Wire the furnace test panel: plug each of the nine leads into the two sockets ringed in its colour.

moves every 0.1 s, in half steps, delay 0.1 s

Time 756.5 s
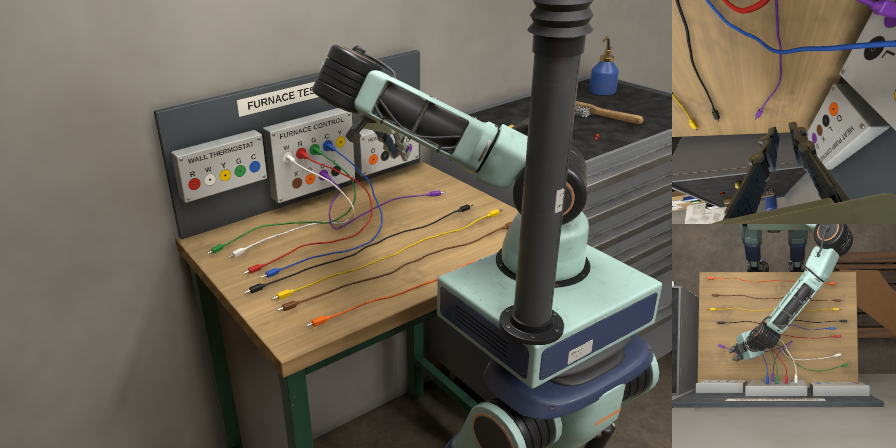C529 R533663632537582543424500566021e499584518

R536524505500536500500
R535526504500536500503
R535526504501536498500
R536528505501534498500e509552543
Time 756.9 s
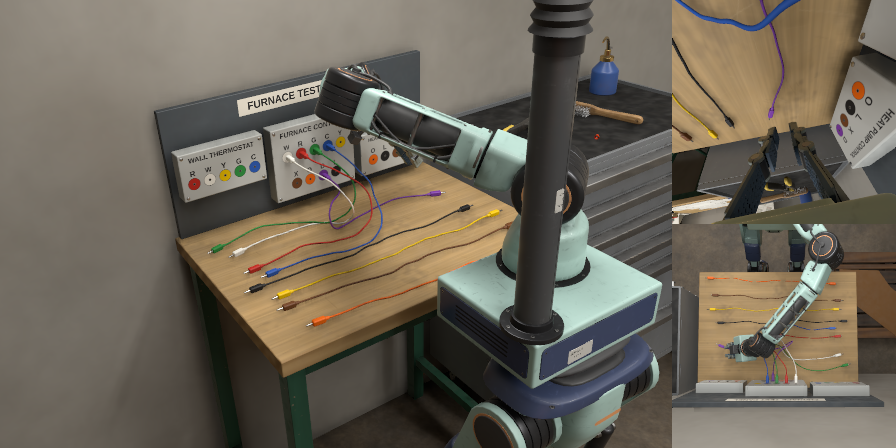C529 R540668633548582531445500584024e500594526

R535532504500536500500
R535534504500534500500
R530534504500528500500
R524530503499520502500
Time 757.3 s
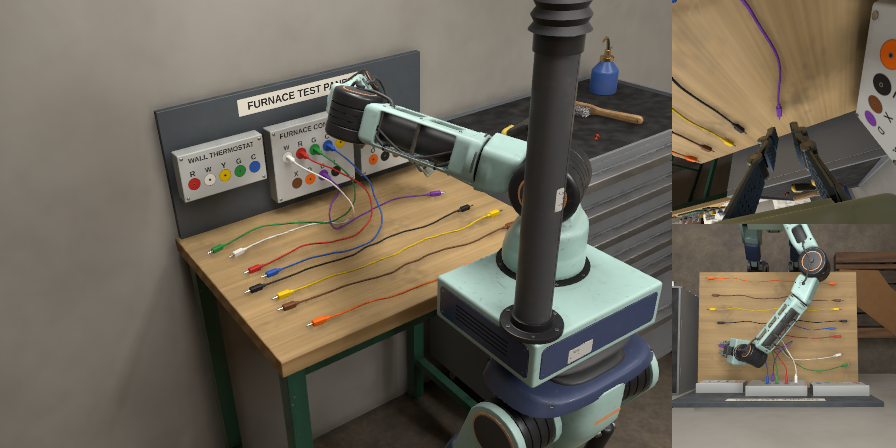C529 R548675634555582518469500595024e504604536

R513518501501510503500
hold
hold
hold
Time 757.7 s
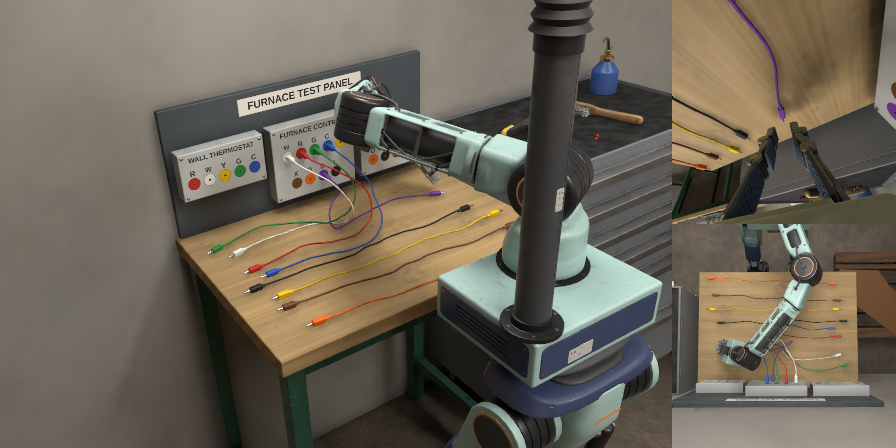C529 R550679634555582514476500597024e506605538

hold
hold
R498498499
hold
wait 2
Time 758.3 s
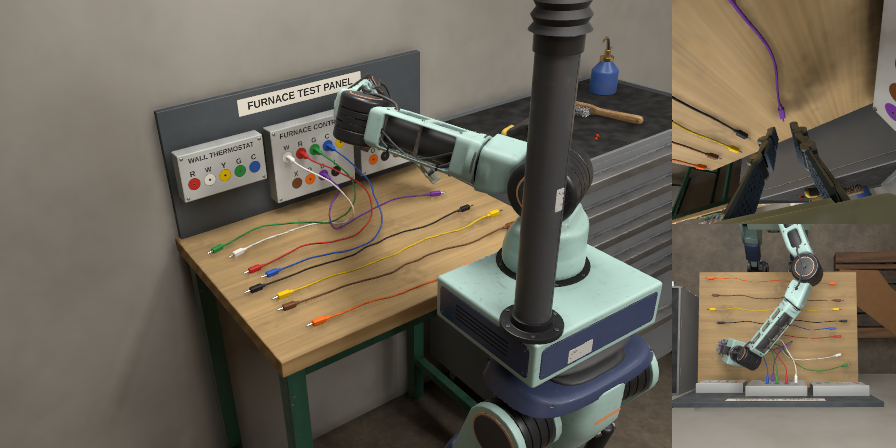C529 R550678634555582514475500597024e505605538

R501518503500498500500
R501536503
R499544502498498499500
R499542502
